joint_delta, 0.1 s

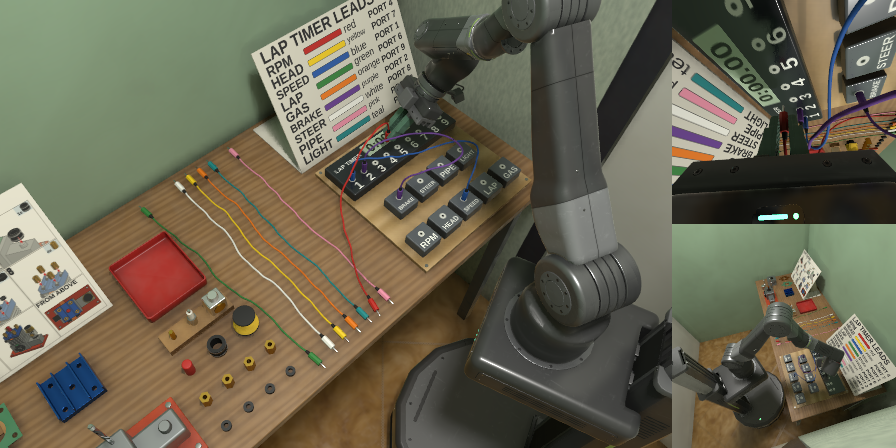R joints 41 48 78 42 60 -115, 511 -285 110, 39 43 -81, -76 65 -3, 11. Torso joints 497. Base. Camera 235 557 1042, 24 -50 -83, -89 -45 1

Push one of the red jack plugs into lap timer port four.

R501520497500496500489 B500500500
